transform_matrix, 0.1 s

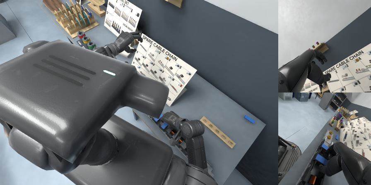R 241 -112 53, 0 0 -100, 32 95 0, 19, tips 16 22 124, 15 69 126, 7 44 66, -10 42 58, -22 41 53. L 469 200 337, 68 -19 -71, -68 18 -71, 41, tips 15 -19 124, 24 -75 125, 6 -74 125, -10 -40 66, -22 -39 59. Base. Camera 14 -88 817, 39 26 -88, 49 -87 -3
right matrix: -0.947 0.321 0.000 0.241 0.321 0.947 0.001 -0.112 0.000 0.001 -1.000 0.053; gripper: 0.019; thumb: 0.016 0.022 0.124; index: 0.015 0.069 0.126; middle: 0.007 0.044 0.066; ring: -0.010 0.042 0.058; little: -0.022 0.041 0.053
left matrix: -0.267 -0.682 0.681 0.469 -0.964 0.185 -0.193 0.200 0.006 -0.708 -0.706 0.337; gripper: 0.041; thumb: 0.015 -0.019 0.124; index: 0.024 -0.075 0.125; middle: 0.006 -0.074 0.125; ring: -0.010 -0.040 0.066; little: -0.022 -0.039 0.059
base: 0.000 0.000 0.000

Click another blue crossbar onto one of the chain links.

right matrix: -0.947 0.321 0.001 0.241 0.321 0.947 0.001 -0.112 0.000 0.001 -1.000 0.053; gripper: 0.020; index: 0.015 0.071 0.126; middle: 0.006 0.043 0.072; ring: -0.010 0.040 0.062; little: -0.021 0.040 0.057
left matrix: -0.267 -0.682 0.681 0.468 -0.964 0.184 -0.194 0.200 0.007 -0.708 -0.706 0.337; thumb: 0.015 -0.018 0.124; middle: 0.006 -0.075 0.125; ring: -0.010 -0.040 0.065; little: -0.022 -0.039 0.060
